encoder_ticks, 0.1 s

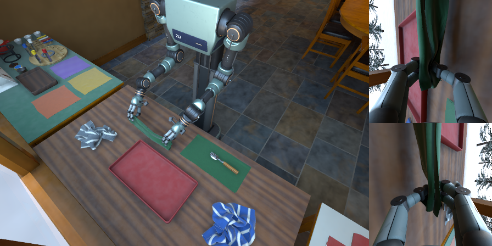R joints -14 -8 101 14 -40 -18, 515 -145 835, 75 22 -63, 64 -1 77, 1, tips 0 -8 144, 12 10 146, -12 10 146. L joints -13 -9 100 16 -40 -21, 517 135 833, 74 -25 -62, -64 1 -77, 0, tips 0 8 144, 12 -9 146, -12 -8 145. Torso joints 791. Base. Camera 897 564 1724, -49 -38 -78, -61 79 0
1893,1953,3201,2205,1595,1844,1,0,-8,144,12,10,146,-12,10,146,1901,1949,3186,2232,1595,1807,0,0,8,144,12,-9,146,-12,-8,145,791,0,0,2048

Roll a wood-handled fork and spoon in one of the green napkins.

1886,1970,3188,2278,1648,1781,0,0,-1,141,12,2,143,-12,4,143,1895,1966,3171,2315,1647,1739,0,0,-8,135,12,5,140,-12,4,139,791,0,0,2048
